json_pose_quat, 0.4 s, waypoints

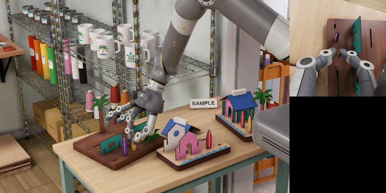R 538 351 78, -1 51 -86, 97 20 11, 1, tips 0 -13 176, 30 124 157, 0 11 178, -30 125 157. Camera -804 1005 837, 82 -43 -38, -48 -88 -4
{"arm": {"position": [0.538, 0.351, 0.078], "rotation": [0.168, -0.598, -0.757, -0.203], "gripper": 0.001, "thumb": [0.000, -0.013, 0.176], "index": [0.030, 0.124, 0.157], "middle": [0.000, 0.011, 0.178], "ring": [-0.030, 0.125, 0.157]}}

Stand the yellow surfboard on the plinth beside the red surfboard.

{"arm": {"position": [0.538, 0.351, 0.080], "gripper": 0.000, "thumb": [0.000, 0.011, 0.162], "index": [0.030, 0.114, 0.165], "middle": [0.000, -0.026, 0.155], "ring": [-0.030, 0.116, 0.164]}}
